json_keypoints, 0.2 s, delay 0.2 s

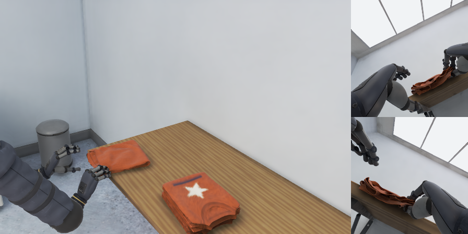R 501 42 10, 96 28 -5, 5 1 100, 3, tips 16 35 125, 21 53 126, 6 53 127, -12 48 122, -28 49 109. L 442 185 3, 97 -25 -5, -5 1 -100, 80, tips 15 1 125, 21 -94 126, 4 -95 126, -12 -95 121, -28 -96 107. Base. Camera 67 -948 769, 56 71 -43, 80 -60 6
{"right": {"points": [385.4, 8.7, 16.5, 500.0, 41.6, -1.5, 501.2, 41.8, 21.7], "thumb": [15.7, 34.6, 125.1], "index": [21.2, 52.8, 126.3], "middle": [6.4, 52.9, 127.2], "ring": [-12.3, 47.6, 122.0], "little": [-28.0, 49.2, 109.2]}, "left": {"points": [326.2, 215.1, 9.2, 439.6, 185.8, -47.2, 444.9, 184.6, 52.6], "thumb": [15.2, 0.5, 124.8], "index": [20.7, -94.3, 125.6], "middle": [3.8, -94.6, 125.6], "ring": [-12.4, -95.1, 121.4], "little": [-27.7, -95.5, 106.8]}, "base": [0.0, 0.0, 0.000]}

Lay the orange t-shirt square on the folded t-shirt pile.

{"right": {"points": [382.5, 3.8, 16.5, 497.1, 36.7, 0.0, 498.2, 37.0, 20.0], "thumb": [17.5, 62.5, 114.2], "index": [19.8, 35.7, 119.3], "middle": [4.9, 41.8, 122.2], "ring": [-12.3, 47.3, 121.9]}, "left": {"points": [326.6, 210.7, 8.0, 440.0, 181.4, -48.1, 445.3, 180.3, 51.2], "thumb": [15.3, 0.4, 124.9], "index": [20.6, -93.8, 125.6], "middle": [3.8, -94.8, 125.6], "ring": [-12.3, -94.8, 121.7], "little": [-27.6, -95.7, 106.8]}, "base": [-0.2, 0.0, 0.000]}
